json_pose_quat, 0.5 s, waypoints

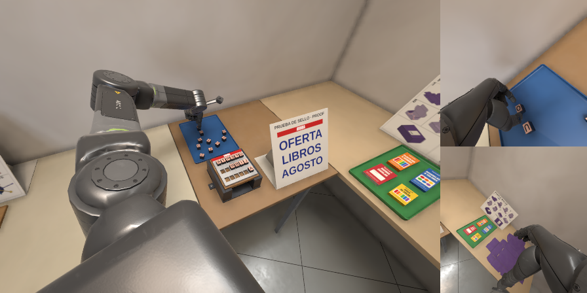R 539 -216 646, 0 0 -100, 100 0 0, 96, tips 15 -12 123, 21 106 124, 4 106 125, -13 107 122, -28 104 102. L 384 691 45, 0 -1 -100, -30 -95 1, 14, tips 15 -26 124, 15 -67 125, 6 -44 74, -10 -40 66, -21 -39 60. Base. Head 52 47. Camera 41 66 624, 42 54 -73, 79 -61 0
{"right": {"position": [0.539, -0.216, 0.646], "rotation": [0.001, 0.707, 0.707, 0.000], "gripper": 0.096, "thumb": [0.015, -0.012, 0.123], "index": [0.021, 0.106, 0.124], "middle": [0.004, 0.106, 0.125], "ring": [-0.013, 0.107, 0.122], "little": [-0.028, 0.104, 0.102]}, "left": {"position": [0.384, 0.691, 0.045], "rotation": [0.003, 0.988, -0.152, 0.001], "gripper": 0.014, "thumb": [0.015, -0.026, 0.124], "index": [0.015, -0.067, 0.125], "middle": [0.006, -0.044, 0.074], "ring": [-0.010, -0.040, 0.066], "little": [-0.021, -0.039, 0.060]}, "base": [0.000, 0.000, 0.000], "head": [0.912, 0.812]}

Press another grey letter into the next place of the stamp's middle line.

{"left": {"position": [0.384, 0.692, 0.031], "rotation": [0.000, 0.988, -0.152, 0.002], "gripper": 0.009, "thumb": [0.015, -0.030, 0.124], "index": [0.015, -0.061, 0.125], "middle": [0.006, -0.044, 0.075], "little": [-0.021, -0.039, 0.059]}}
